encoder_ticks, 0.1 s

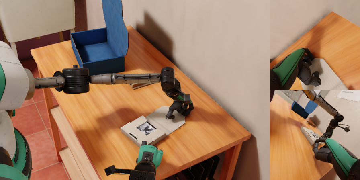R joints 72 44 -86 107 66 -21 2, 493 35 6, 19 36 -91, 42 81 41, 0, tips 32 78 95, 29 110 121, 5 40 64, -10 38 59, -22 37 54. L joints 75 23 -56 52 43 -76 38, 686 215 3, -21 -5 -98, -94 -25 22, 29, tips 16 -16 107, 16 -77 108, 6 -44 74, -10 -41 66, -21 -39 60. Torso joints 234. Camera 238 -678 924, 23 75 -62, 96 -28 0
2871,2553,1073,3266,2804,1807,2072,0,32,78,95,29,110,121,5,40,64,-10,38,59,-22,37,54,2902,2305,1414,2644,2538,1178,2476,29,16,-16,107,16,-77,108,6,-44,74,-10,-41,66,-21,-39,60,234

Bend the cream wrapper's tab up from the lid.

2871,2547,1067,3257,2799,1789,2076,0,33,78,94,27,96,125,5,40,64,-10,38,58,-22,37,54,2905,2300,1417,2635,2549,1163,2469,30,16,-17,107,16,-77,108,6,-44,74,-10,-41,65,-21,-39,59,234
